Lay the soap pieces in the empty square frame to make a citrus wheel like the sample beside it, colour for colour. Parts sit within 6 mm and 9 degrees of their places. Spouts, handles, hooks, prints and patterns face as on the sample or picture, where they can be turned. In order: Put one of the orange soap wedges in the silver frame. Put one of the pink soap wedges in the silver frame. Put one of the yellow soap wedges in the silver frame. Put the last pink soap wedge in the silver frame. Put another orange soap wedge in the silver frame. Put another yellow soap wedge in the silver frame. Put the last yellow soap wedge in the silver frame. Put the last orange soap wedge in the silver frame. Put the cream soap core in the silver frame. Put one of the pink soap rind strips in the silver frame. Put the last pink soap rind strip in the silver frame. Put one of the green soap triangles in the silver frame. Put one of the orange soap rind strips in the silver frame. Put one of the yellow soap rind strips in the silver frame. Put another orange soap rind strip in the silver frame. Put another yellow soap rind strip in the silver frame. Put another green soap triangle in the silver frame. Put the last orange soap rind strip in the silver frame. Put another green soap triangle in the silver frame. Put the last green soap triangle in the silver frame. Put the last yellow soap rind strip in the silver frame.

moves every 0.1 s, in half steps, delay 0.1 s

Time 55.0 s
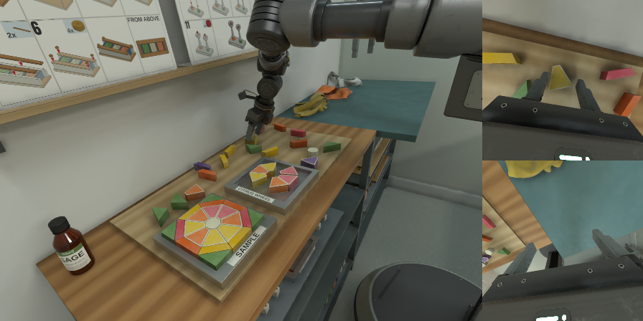C528 R625543529500600500578500562110e685462517 L505600478468591525562500578055e519504408

hold
hold
hold
L502488499e502484499
L502476499
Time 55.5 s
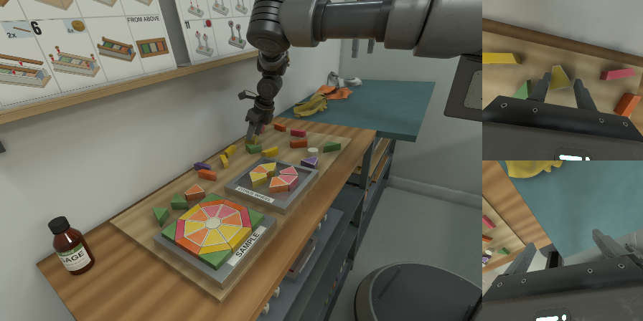C528 R625543529500600500578500562110e685462517 L505600477468591525562500578046e519504408

L500460500
L500452496500502500500
L501456475500516500500
L502468447500534500500
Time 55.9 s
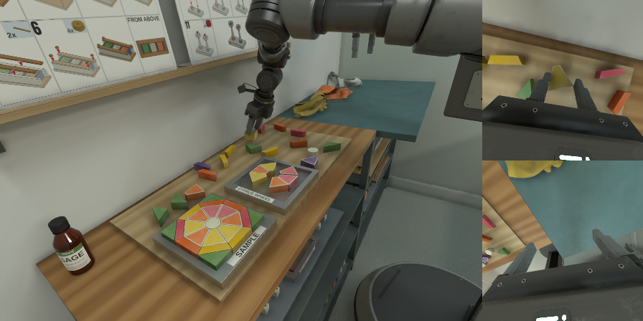C528 R625543530500600500578500562110e685462517 L505593477469591526563500578046e519499407

L502482420500552500500e445492385
L501494402500564500500e443508363
L503500397500568500500e453508358
L506500398500568500500e465516354
